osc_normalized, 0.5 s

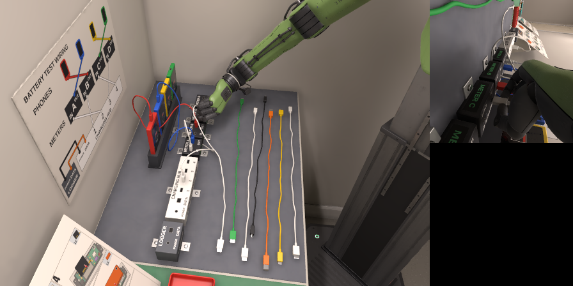R 254 -579 47, 69 -53 -50, 64 77 7, 1, tips 16 36 105, 18 57 108, 6 45 62, -10 43 56. Base. Camera 745 136 824, -43 -54 -73, -78 62 0

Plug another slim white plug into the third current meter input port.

[0.006, -0.002, -0.011, -0.019, -0.009, -0.002, 1.00, 0.000, 0.000, 0.000, 0.000, 0.000, 0.000, 0.000, 0.000, 0.000, 0.000, 0.000, 0.000, 0.000, 0.000, 0.000]
